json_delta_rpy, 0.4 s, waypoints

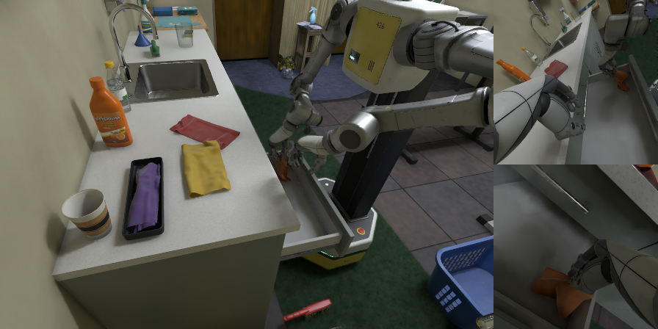R 399 -18 750, -19 0 -98, 98 1 -19, 0, tips 18 47 133, 26 60 136, 6 58 134, -11 54 132. L 463 293 972, 3 -5 -100, -45 89 -6, 30, tips 15 -27 134, 25 -73 135, 6 -74 135, -11 -74 131. Base. Camera 826 815 1505, -23 -72 -66, -96 28 3

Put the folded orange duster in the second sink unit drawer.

{"right": {"position": {"x": 61.9, "y": -2.0, "z": -48.0}, "rotation": {"roll": 0.2, "pitch": 0.6, "yaw": 0.1}, "thumb": {"thumb_x": 1.0, "thumb_y": 14.5, "thumb_z": -6.3}, "index": {"index_x": -2.7, "index_y": -11.0, "index_z": -4.3}, "middle": {"middle_x": 0.5, "middle_y": -2.9, "middle_z": -1.1}, "ring": {"ring_x": 0.0, "ring_y": 0.8, "ring_z": 0.0}}, "left": {"position": {"x": 0.0, "y": -0.2, "z": -0.3}, "thumb": {"thumb_x": -0.5, "thumb_y": 0.5, "thumb_z": 0.2}, "middle": {"middle_x": 0.1, "middle_y": 0.6, "middle_z": 0.2}}}
